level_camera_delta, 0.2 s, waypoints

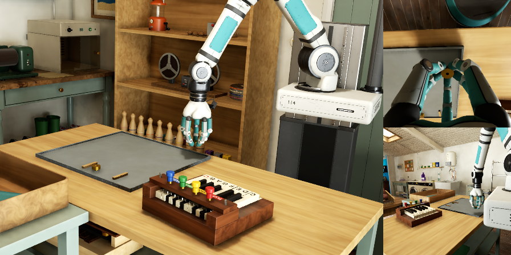R 39 489 1608, -1 100 0, -4 0 -100, 22, tips 0 -18 147, 17 -6 147, 11 16 147, -11 17 147, -17 -5 146. Base. Camera 1358, 1 26 96, 100 -5 0

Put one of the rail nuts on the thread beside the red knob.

R503460476500498500485t500514493i482507489m489484489r511483489l517504490
